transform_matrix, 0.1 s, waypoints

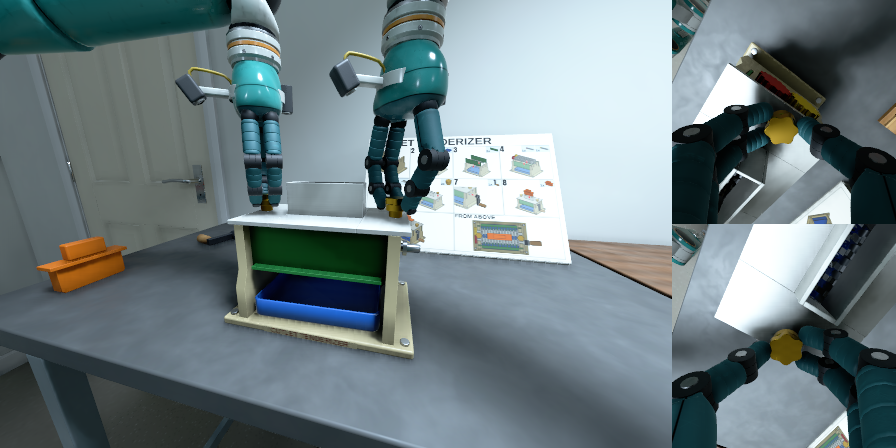R 454 108 154, -1 0 -100, 66 75 0, 20, tips 0 -19 145, 12 20 147, -12 17 147. L 409 281 156, 0 1 -100, 66 75 1, 20, tips 0 19 146, 12 -17 147, -12 -19 147. Base. Head 29 14. Camera 189 46 187, 85 47 -24, 49 -87 0
right matrix: -0.749 0.662 -0.008 0.454 0.662 0.749 0.004 0.108 0.009 -0.002 -1.000 0.154; gripper: 0.020; thumb: 0.000 -0.019 0.145; index: 0.012 0.020 0.147; middle: -0.012 0.017 0.147
left matrix: -0.752 0.659 -0.001 0.409 0.659 0.752 0.010 0.281 0.007 0.007 -1.000 0.156; gripper: 0.020; thumb: 0.000 0.019 0.146; index: 0.012 -0.017 0.147; middle: -0.012 -0.019 0.147
base: 0.000 0.000 0.000
head: 0.510 0.244

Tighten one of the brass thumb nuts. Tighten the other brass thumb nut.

right matrix: -0.570 0.822 -0.009 0.453 0.822 0.570 0.006 0.108 0.010 -0.004 -1.000 0.155; gripper: 0.001; thumb: 0.000 -0.006 0.140; index: 0.012 0.009 0.143; middle: -0.012 0.007 0.143
left matrix: -0.573 0.820 0.002 0.409 0.820 0.573 0.010 0.281 0.007 0.007 -1.000 0.156; gripper: 0.002; thumb: 0.000 0.008 0.141; index: 0.012 -0.009 0.143; middle: -0.012 -0.010 0.143
base: 0.000 0.000 0.001
head: 0.506 0.244
